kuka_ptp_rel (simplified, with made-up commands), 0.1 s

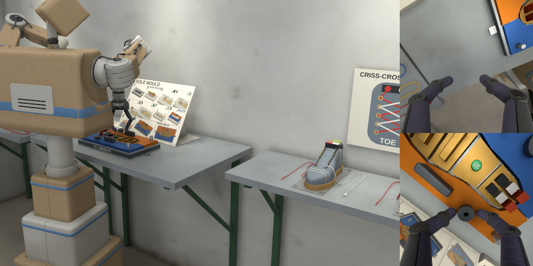R joints 107 -12 -123 75 -58 23 65, 398 -27 64, 0 0 -100, -42 91 0, 34, tips 0 -26 146, 0 25 146. L joints 129 30 -125 119 -62 21 -134, 349 240 161, 0 0 -100, -63 -78 0, 45, tips 0 31 146, 0 -31 146. Torso joints 528. Base. Camera -1235 -1091 593, 89 36 -28, 37 -93 0

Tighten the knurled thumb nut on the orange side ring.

R: PTP_REL {A1 0.14, A2 -0.17, A3 -0.14, A4 -0.07, A5 0.06, A6 0.14, A7 -11.78}
R: GRIP(34.5)
L: PTP_REL {A1 0.05, A2 0.03, A3 0.01, A4 0.02, A5 -0.02, A6 0.04, A7 -0.01}
L: GRIP(45.3)
